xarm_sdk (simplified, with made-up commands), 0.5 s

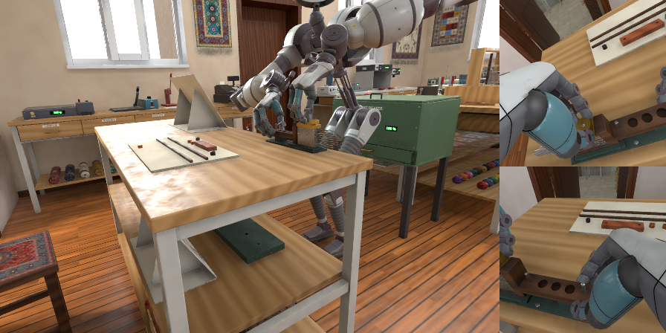R 594 372 863, -7 58 -82, 99 11 0, 26, tips 21 35 153, 28 81 154, 6 81 154. L 575 518 922, 0 -3 -100, -96 -27 1, 15, tips 24 -41 152, 34 -77 154, 8 -75 153. Camera 1109 1272 1034, -39 -88 -29, -91 42 -4
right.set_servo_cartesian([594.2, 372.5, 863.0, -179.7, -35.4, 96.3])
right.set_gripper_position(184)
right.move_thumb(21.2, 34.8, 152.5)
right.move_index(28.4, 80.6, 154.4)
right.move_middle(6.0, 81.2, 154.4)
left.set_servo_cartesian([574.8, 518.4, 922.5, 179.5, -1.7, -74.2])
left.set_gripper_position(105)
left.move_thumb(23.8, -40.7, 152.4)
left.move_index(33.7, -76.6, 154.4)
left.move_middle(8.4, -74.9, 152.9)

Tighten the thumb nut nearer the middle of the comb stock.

right.set_servo_cartesian([594.4, 372.4, 863.0, -179.5, -35.3, 96.3])
right.set_gripper_position(77)
right.move_thumb(25.3, 66.8, 140.6)
right.move_index(28.6, 60.4, 147.4)
right.move_middle(6.9, 71.1, 150.4)
left.set_servo_cartesian([575.1, 518.8, 923.4, 179.6, -2.1, -93.8])
left.set_gripper_position(1)
left.move_thumb(21.8, -65.4, 142.9)
left.move_index(31.2, -60.6, 149.4)
left.move_middle(8.3, -66.7, 149.6)
